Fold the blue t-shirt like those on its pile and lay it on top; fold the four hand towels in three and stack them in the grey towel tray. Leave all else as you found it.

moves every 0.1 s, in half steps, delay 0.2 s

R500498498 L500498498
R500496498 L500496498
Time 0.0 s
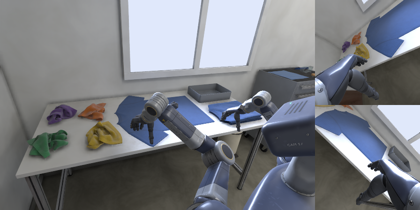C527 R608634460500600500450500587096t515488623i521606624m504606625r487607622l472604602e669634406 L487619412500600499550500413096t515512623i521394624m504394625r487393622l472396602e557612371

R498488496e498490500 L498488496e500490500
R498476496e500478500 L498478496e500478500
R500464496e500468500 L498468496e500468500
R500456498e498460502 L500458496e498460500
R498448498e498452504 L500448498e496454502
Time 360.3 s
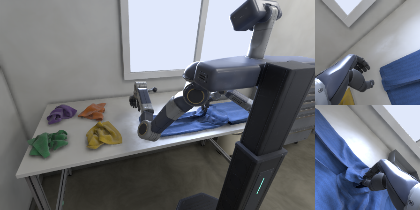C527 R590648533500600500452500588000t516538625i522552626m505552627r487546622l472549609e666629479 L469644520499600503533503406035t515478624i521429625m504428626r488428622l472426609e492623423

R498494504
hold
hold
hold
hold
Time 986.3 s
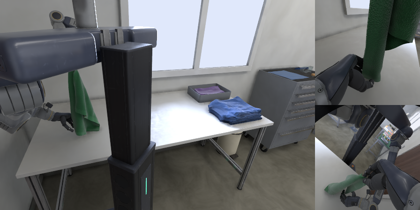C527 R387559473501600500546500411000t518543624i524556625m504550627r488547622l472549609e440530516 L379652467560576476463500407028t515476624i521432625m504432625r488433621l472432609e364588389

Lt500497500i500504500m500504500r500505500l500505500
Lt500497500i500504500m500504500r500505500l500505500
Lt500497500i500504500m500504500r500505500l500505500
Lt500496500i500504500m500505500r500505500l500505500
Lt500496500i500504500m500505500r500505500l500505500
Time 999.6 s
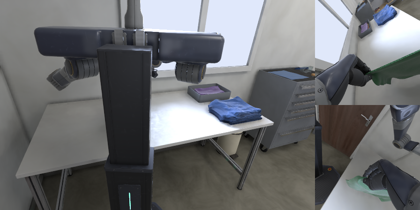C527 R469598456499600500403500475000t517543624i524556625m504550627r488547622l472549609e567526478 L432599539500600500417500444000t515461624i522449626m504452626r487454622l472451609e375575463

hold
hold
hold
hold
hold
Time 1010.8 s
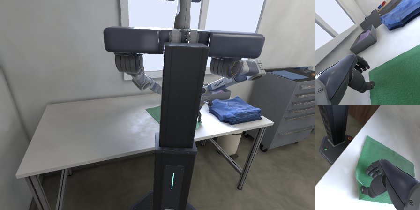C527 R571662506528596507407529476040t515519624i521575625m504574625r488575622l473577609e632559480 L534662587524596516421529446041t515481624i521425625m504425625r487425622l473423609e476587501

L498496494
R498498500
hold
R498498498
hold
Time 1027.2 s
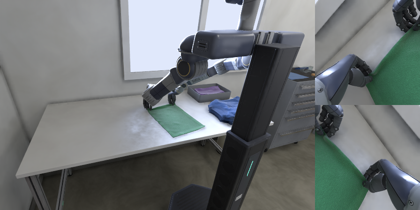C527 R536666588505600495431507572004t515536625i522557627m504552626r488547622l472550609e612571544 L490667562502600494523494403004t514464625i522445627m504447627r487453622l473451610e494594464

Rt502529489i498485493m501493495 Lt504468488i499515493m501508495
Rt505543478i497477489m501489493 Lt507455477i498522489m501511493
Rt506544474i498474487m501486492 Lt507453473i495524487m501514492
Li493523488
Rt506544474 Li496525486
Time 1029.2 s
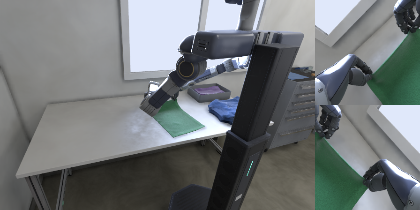C527 R539652583492599509431488571000t515539624i521555626m505552627r488547622l472549609e630567547 L492652557497599511520512403000t516460624i523448626m507447627r487453622l473451610e492601448

hold
hold
L500500496
hold
R504494494502500502500 L502494494502500500500
R508484488504500504500 L506484488506500502500
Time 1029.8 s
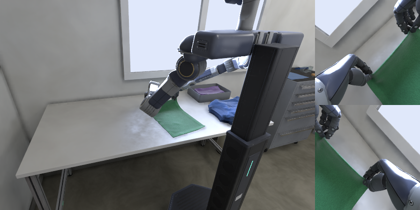C527 R539652583492599508431488571000t515539624i521555626m505552627r488547622l472549609e630567547 L492652557497599511520511403000t516460624i523448626m507447627r487453622l473451610e492601447

R514476480508500508500 L510474478510500502500
R518472470510498510500 L513468468514500504500e513522454
R521474462512498512500 L517474462518500504500e525528444
R523484458514498514500 L521486456518500504500e541534437
R525494454512498514500 L523496452516500504500
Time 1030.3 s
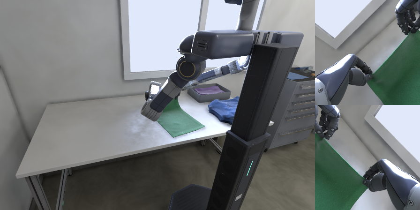C527 R542647578486598515431479570000t515539624i521555626m505552627r488547622l472549609e642573543 L495647553495598520520521404000t516460624i522448626m507447627r487453622l473451610e497607437

R527502450510498512500 L525502448516502502500
R527504452510498510500e543548447 L525506450514502502500t506457474
R521506460508498508500 L519504460510500502500
R517506468506498506500 L515506466506500502500e553510465
R515510468504500504500 L513508468506502502500e529502464
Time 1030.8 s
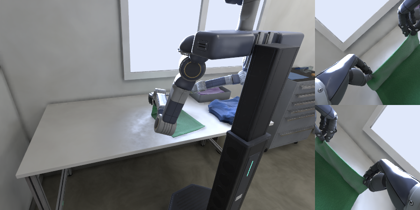C527 R548646566474593525433464566000t515539624i521555627m505552627r488547622l472549609e656587528 L501646541493594535519535408000t516460624i522447626m507447627r487453622l473451610e517616420

R517514468504500504500 L513514466506502502500e503496458
R517518466504498504500 L515518462506500502500e481488454
R521524462506498504500 L519526458506500500500e469482450
R523530458506500506500 L521534456508502500500e473482450
R521534460504500506500 L521538456506502500500e479484456
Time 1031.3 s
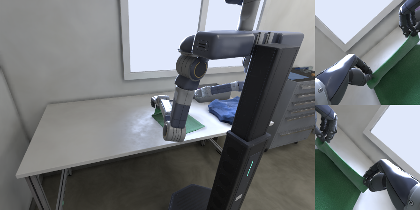C527 R553650558470591529434458563000t515539624i521556627m505552627r488547622l472549609e662596515 L506649532491591541518542411000t516460624i522447626m507447627r487453622l473451610e518614408

R521534462504498504500m500484491 L521536458504500500500e475482464
R519534466504498502500 L519536462504500500500e470480472
R517534468502500502500 L517534468504502500500e472482480
R514528474502500502500 L514530474e470486488
R510522482e504504484 L510522480e466486497
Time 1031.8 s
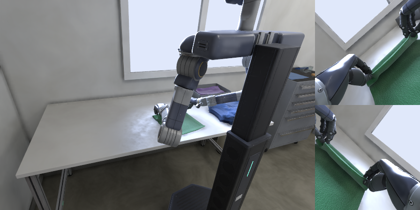C527 R558659547466588532436453561000t515539624i521556627m504552627r488547622l472549609e666603496 L511659522491588546516547413000t516460624i522447626m507446627r487453622l473451610e512609399

R506512490500498500500e502498500 L506510490502500500500e474490500
Re502498502 L502504496
Lm498517490
hold
hold
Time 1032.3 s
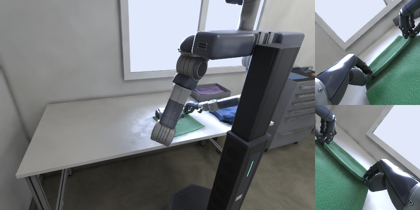C527 R560663544465588532436452560000t515539624i521556627m504552627r488547622l472549609e666604494 L513663519492588547516548414000t516460624i522447626m507446627r487453622l473451610e507607399

Lt506457474i496527486
hold
R502502500
hold
hold
Rt506542475
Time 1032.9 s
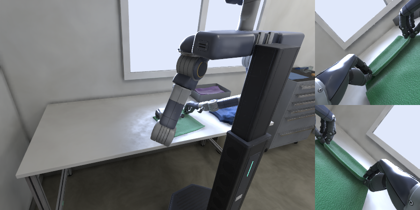C527 R560663544465588532436452560000t515539624i521556627m504552627r488547622l472549609e666604494 L513663519492588547516548414000t515459624i522447626m505447627r487453622l473451610e507607399

Rt504533483i498480491m501491494r499505500l499504501 Lt504467482i497520491m500510493r500495501l498495501
Rt501508495i500499497m500507497r499518502l498516502 Lt501493495i499499498m499493498r499483501l497485501
Rt499484500i498518500m500523501r499528502l499523501 Lt500517500i499483500m499482499r499475500l499473500
Rt498477501i495520499m500517499r500519500l502522499 Lt500524501i499480500m500484500r500480500l500481499
Rt499476502i497518499m500515499r501508498 Lt500526502i499480499m500484500r501491499l501491499
R500498498t500490500i499506499m500506498r501504498 Lt500511500i500491499m500492500r501495499l502495499
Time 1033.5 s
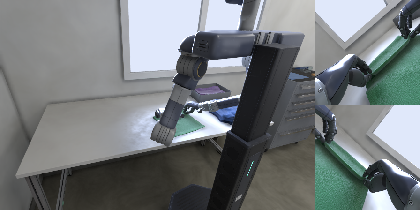C527 R560663544465588532436452560018t516533623i523565626m504567627r486569624l470569611e666604494 L513663519491588547516548414015t515466623i521437626m504435626r486432623l470430611e507607399

Rt500497500m500503500 Li500498500
Li500501500
Rm500499500
Rt500498500
R502498496e502496506 L504498496
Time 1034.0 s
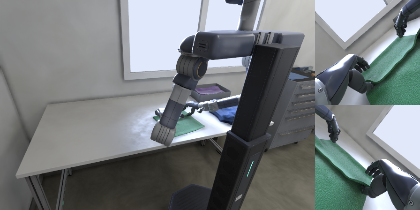C527 R560663544465588532436452560042t515519624i521576625m504576625r487576622l473577609e666604494 L513663519491588547516548414043t515482624i521425625m504425626r488425622l473423609e507607399

R504498492e506492512 L506496492t499500501e488494498
R506498490e506490514 L506496490e482492498
R506496490e506490514 L506496490e482492498
R504496488e506492510 L506496490e484492498
R506496490 L506496490e484492498
R506496490t500501500 L504496490t501500500e484492498
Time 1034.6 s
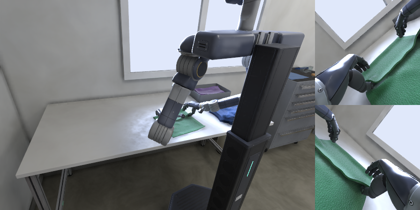C527 R561663543465588532436452560043t515518624i521576625m504575625r487576622l473577609e668601497 L514662517491588547516548414043t514482625i521425625m504425626r488424622l473422609e503605398

R506496490 L506496490e484492500
R506496490 L506496490e484490500
R506496490 L506496490e484490500
L504498492e490494502
hold
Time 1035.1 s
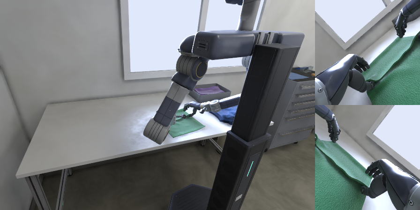C527 R563662540465588533436452560042t515518624i521576625m504575625r487576622l473577609e670600497 L516662514491588547516548414043t515482625i521425625m504425626r488424622l473422609e499603398

hold
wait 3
L500500500
hold
hold
R504496494498500498500t500499500i500501500m500501500r500501500l500501500 L504496494496500500500i500499500m500499500r500499500l500499500
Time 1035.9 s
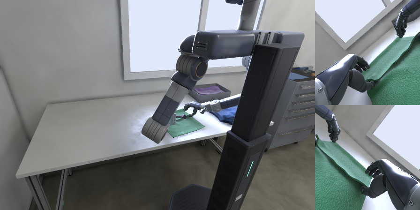C527 R563662540465588532436452560042t515518624i521576625m504575625r487576622l473577609e670600497 L516662514491588547516548414043t515482625i521425625m504425626r488424622l473423609e498603398

R506492488494500492500 L508490488490500498500e468484511
R508488482490500488500l500501500 L510486482484500498500r500499500l500499500e452476517
R510486478486500486500 L512484480480500496500
R512486476484502482500 L512484478478500496500
R514486476484502480500 L514484474476498496500
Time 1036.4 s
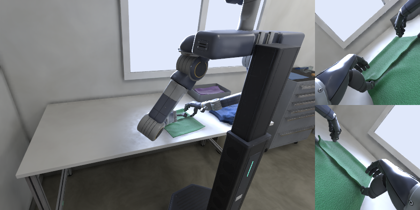C527 R565660537471592527433460563044t515517624i521576625m504576625r487577622l473578609e671596503 L517660511493592539517539410043t515482625i521424625m504424626r487424622l473422609e490598401

R516486476482502482500 L514486474474496494500
R516486476482504482500 L512488474474496494500
R516486478484504482500 L510490476476496496500
R516488480484504484500 L508492478478496496500
R514492486488504488500 L506492482484498496500
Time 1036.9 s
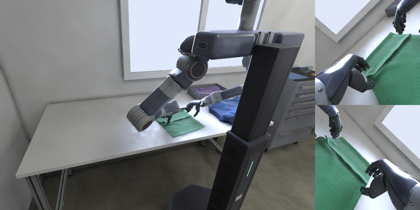C527 R569657530488599512430483569044t515517624i521577625m504576625r487577622l473578609e670590515 L520656504497599516520517404043t515482625i521424625m504424626r487423622l473421609e481593408

R508494490492502492500 L504494486488498496500
R506496494496502494500
R502498498498500498500 L502500496498500500500
hold
hold
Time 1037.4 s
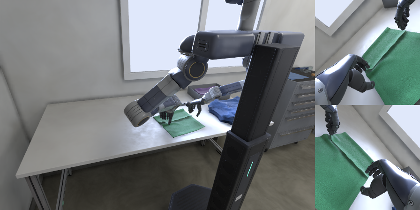C527 R572655527497600504431495572044t515517624i521577625m504576625r487577622l473578609e668588518 L522655500499600505523505403043t515482625i521424625m504424626r487423622l473421609e479592411

B499500500
B491500500
L500498498 B476500500
B461500500
B454500500
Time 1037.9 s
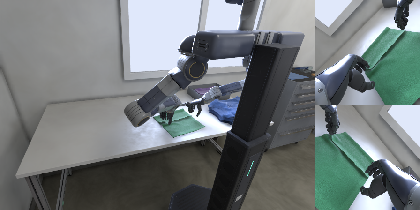C527 R572656526497600503431496572044t515517624i521577625m504576625r487577622l473578609e671588514 L522656499499600504522504403043t515482625i521424625m504424626r487423622l473421609e481591407

B455500500
B465500500
R496504508 B481500500
hold
hold
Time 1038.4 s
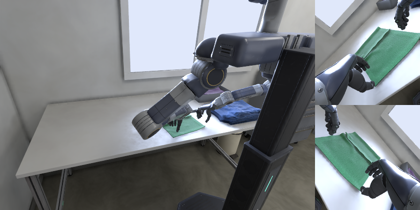C527 R584654504496600504431494572044t515517624i521577625m504576625r487577622l473578609e680588496 L534654477498600505522506403043t515482625i521424625m504424626r487423622l473421609e491591389

hold
hold
hold
hold
hold
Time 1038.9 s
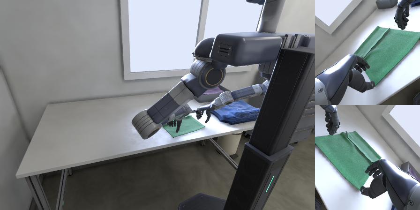C527 R583655507497600503431495572044t515517624i521577625m504576625r487577622l473578609e680588497 L533655479499600504522504403043t515482625i521424625m504424626r487423622l473421609e490591389

hold
hold
hold
R502506496 L502504496
R502514494 L502512494
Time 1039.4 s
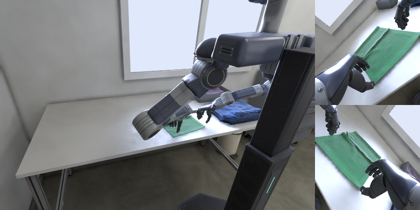C527 R583655506497600503431495572044t515517624i521577625m504576625r487577622l473578609e680588497 L533655479499600504522504403043t515482625i521424625m504424626r487423622l473421609e490591389

R500522494 L504522496
R500526494 L504528498
R500528494 L502530498502500500500
R500528494 L502528496
R500524494 L504524494
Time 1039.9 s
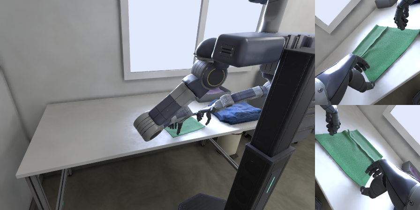C527 R583660505497600504431495572044t515517624i521577625m504576625r487577622l473578609e679591495 L533661478499600505523505403043t515482625i521424625m504424626r487423622l473421609e492593389

R500518494 L504516496
L502508498
hold
hold
hold
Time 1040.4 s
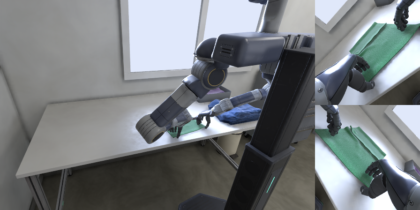C527 R583665504497600504431495572044t515517624i521577625m504576625r487577622l473578609e678593493 L534665478499600505522505403043t515482625i521424625m504424626r487423622l473421609e494595388

R500502498 L500502498
R500504498 L500504498
R500506498 L500506500
R502506500 L500506500
R502506500 L500506498
R500504498 L502506498
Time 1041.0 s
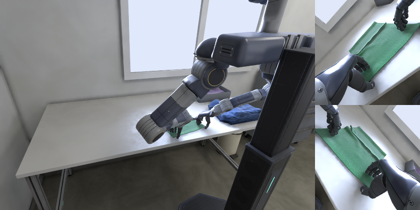C527 R583666504497600504431495572044t515517624i521577625m504576625r487577622l473578609e678593493 L534667478499600505522505403043t515482625i521424625m504424626r487423622l473421609e494595389

R500506498 L500508498t500501500
Lt500501499
hold
Rt501500501 L500506498t500502500
Rm499501501
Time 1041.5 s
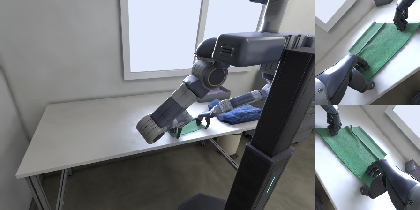C527 R583667504497600503431495572044t514517624i521577625m504576625r487577622l473578609e678593493 L534667478499600505522505403044t515482624i521424625m504424625r487423622l473421609e494595389

L500504498t501501500
Lm500500499
Rt502500500
Lt501502501
Rm500501500
Rt501504500i500497500m501496500r500496500l500497500 Lt501498501i500504500m500503501r500504500l500504500
R500504500t501505500i500496500m501495500r500495500l500496500 L500504500t500496500i500505500r500505500
R498504502i500496500m500495500r500495500 L498506502t500495500i500505500m500504501r500505500l500505500
R496504504t501505500i500496500m500495500r500495500l500496500 L498506504i500505500m500505500r500505500l500505500
R496504506t500505500i500496500m500495500r500495500l500496500 L496504506t501495500i500505500m500505500r500505500l500505500
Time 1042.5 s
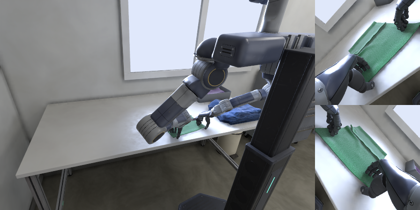C527 R583667504497600503431495572039t515519624i521574625m504573625r487573622l473575609e678593493 L534667478499600505522505403040t514482624i521428625m504426625r487427622l473425609e494595389

R496504506t500505500i500496500m500495500r500495500l500496500 L496504506t501495500i500505500m500505500r500505500l500505500
R496504504t500505500i500496500m500495500r500495500l500495500 L496504506t501495500i500505500m500505500r500505500l500505500
R496506504t500506500i500496500m500495500r500495500l500495500 L496504504t500495500i500505500m500505500r500505500l500505500
R496506504i500497500m500495500r500495500l500495500 L498506504t500494500i500505500m500505500r500505500l500505500
R496506504t501507499i500497500m500495500r500495500l500494500 L498506504t500494500i500505500m500505500r500505500l500505500
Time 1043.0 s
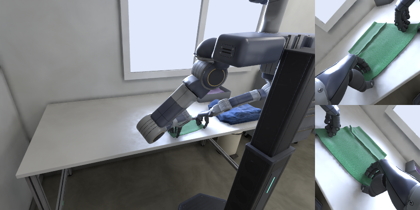C527 R581667506496600503431495572028t515523625i521567625m504565625r487565622l472569610e677594494 L534667480499600505522505403027t515477625i521435625m504434625r488435622l472433609e494596390

R496506506t501507499i500497500m500495500r500495500l500494500 L496506504t500493500i500505500m500505500r500505500l500505500
R496506506i500497500m500495500r500495500l500494500 L496504506t500493500i500506500m500505500r500505500l500505500
R498506504t500505500i500497500m500496500r500495500l500494500 L496504506t500493499i500506500m500505500r500505500l500506500
R498506504i500498501m500496501r500495500l500494500 L496506504t500493499i500506500m500505500r500505500l500506500
R498506504t500505500i500498501m500496501r500494500l500494500 L498506504t500492499i500506499m500505500r500505500l500506500
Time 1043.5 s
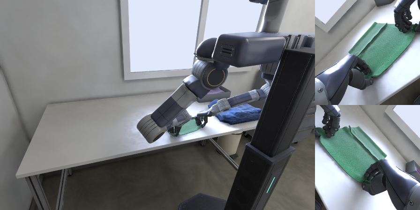C527 R580667507496600503431495572014t515530624i521561625m504557625r487557622l472559610e676594494 L533667482499600505522505403013t515470625i521443626m504442625r487443622l472441609e494596391

Rt500506500i500497501m500496501r500494500l500494500 Lt500497499i500506499m500505500r500505500l501506500
Rt500506500i500496500m500495500r500494500l500494499 L498506500i500506499m500505500r500505500l501505500
R502506500t500507499i500495500m500495500 Lt500495499i500504499m500501500r500504500
Rt500509499i500494500m500500499 Lt501478493i499508496m500504497
Rt500505499i500494500m500501500 Lt504462484i498515492m501508495
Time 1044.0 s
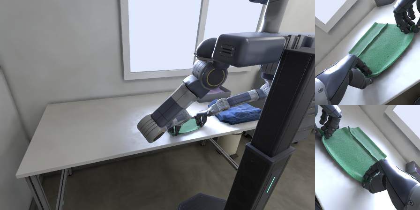C527 R579667508496600504430495572006t515533625i521555626m504551626r487548622l472550609e675594494 L533667483499600506522506403008t515471625i521450625m504447626r487451622l473450610e495596392

Ri500494499 L498504496t506453475i498521488m501512494
Rt502522493i499489496m500494498
Rt504538483i498481491m501490495
Rt507548472i498475486m501487493 Lt505457475i498523488m501511495
Rt506545473i497476487 Lt505456475i498524488
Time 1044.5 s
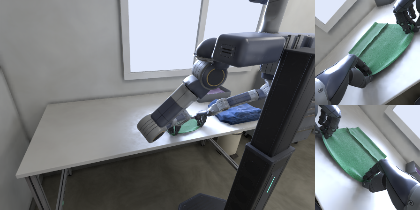C527 R579667508496600504431495572000t515535625i521551626m504550625r487547622l472549609e675594494 L533667482499600506522506403000t516465624i521450625m503449624r487453622l473451609e494596392

hold
R504502500 L498500498t506455475i497525487m503511495
R504496500 L500494496
R502490500 L500488494t506455474i497525487
R502484498 L502484492
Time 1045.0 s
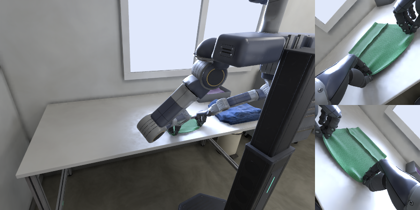C527 R579666508496600504431495572000t516539624i522551626m504550625r487547622l472549609e675594494 L533666482499600505522506403000t516464625i521450626m502450624r487453622l473451609e494596392

R502482498 L504482490i496526486
R502482498 L506482488m503511494
R502486498 L506486488
R500490500 L506490492
L502496494t505455474
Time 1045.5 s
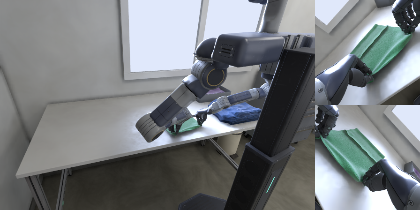C527 R580662508497600504431495572000t516539624i522551626m504550625r487547622l472549609e676593495 L534662480499600505522505403000t517464625i522450626m505451624r487453622l473451609e493595390

hold
R502500498
hold
R500498500 L500498500
R498492506500496500500 L496492506498496500500
R494486512498494498500 L492486512496492500500
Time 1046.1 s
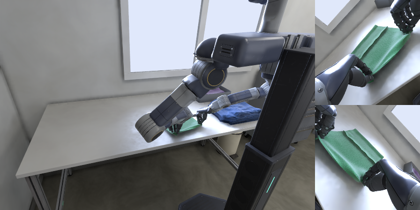C527 R579661508496600503431495572000t516539624i522551626m504550625r487547622l472549609e676593496 L534661480499600505522505403000t517464625i522450626m507451624r487453622l473451609e493594390

R488478518496492496500 L490478520494492498500
R484470524494492494500 L486470526492494498500
R482464528496496494500 L482464528492496498500
R480462530496498496500 L480462530494498500500
R479466532496500496500 L479466532494500500500
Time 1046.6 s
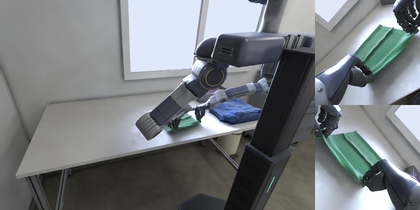C527 R576655514500600500427500568000t516539624i522551626m504550625r487547622l472549609e672587505 L531655485500600499528499404000t517464625i522450626m507451624r487453622l473451609e492595396

R479472534496500494500 L479472534494500498500
R477480536496500494500e467472539 L477478536494500498500
R477484540496500496500 L475484540494500498500
R475486544496500496500 L473488542494500498500
R473490544496500494500 L473490544494500498500e487480548
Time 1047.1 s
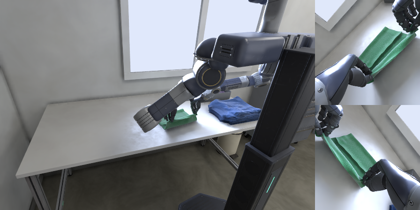C527 R570648524505600495427507568000t516539624i522551626m504550625r487547622l472549609e664580514 L524648496502600493528492404000t517464625i522450626m507451624r487453622l473451609e489593406

R473496542496500494500 L473494542494500498500e489478548
R475500542496500496500 L475500542494500498500e495482546
R475508542494500496500 L475510540494500498500e499486544
R475516540494500494500 L475516540494500500500
R475522538496500494500 L475520540494500498500
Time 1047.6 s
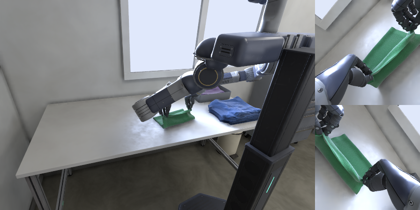C527 R562648536511599490427515567000t516539624i522551626m504550625r487547622l472549609e653575521 L517648508504599486528485405000t517464625i522450626m507451624r487453622l473451609e487588419

R477526538496500496500 L477524540494500498500
R479528536496500496500 L477526536494500498500
R481528534498500496500e452500505 L479528532
R482528530498500496500t506542475 L480530530496498500500
R484528526498500496500 L484528526496498500500
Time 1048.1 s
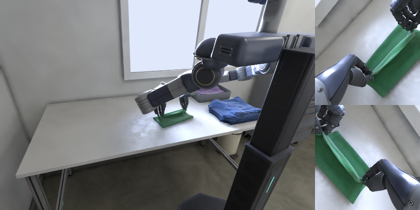C527 R555655546516598485428521566000t516539624i522551626m504550625r487547622l472549609e640575522 L510655518506598480527479406000t517464625i522450626m507451625r487453622l473451609e489586430

R488524520 L488524520498500500500
R494518512500500498500 L492518512498500500500
R498510504 L496508504
R500502500500500500500
L500498498
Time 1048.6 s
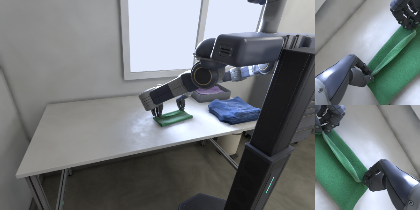C527 R552661552518597484429524566000t516540624i522552626m504550625r487547622l472549609e633577521 L507661523507597476528475407000t517464625i522450626m507451625r487453622l473451609e493586436

hold
Rt505540476r500501500l500501501 Lt504456476i496525487m498511494
R502498498t503527486i498487493m500498497r499508501l498507502 L500498498t502469485i498513493m498503497r499492501l498494501
R502496500t500498499i499510500m499516501r499519502l498519502 L500496498t499498498i499490500m498486501r499480502l497479502e498492506
R500494502t499476501i499523500m500528501r499526500l500526500 L500494502t498521500i500472501m498474501r499472500l499472500
R498494504t500471501i499520499m500525500r500524499l502524498 L498494504t498525500i499476500m498479500r500481499
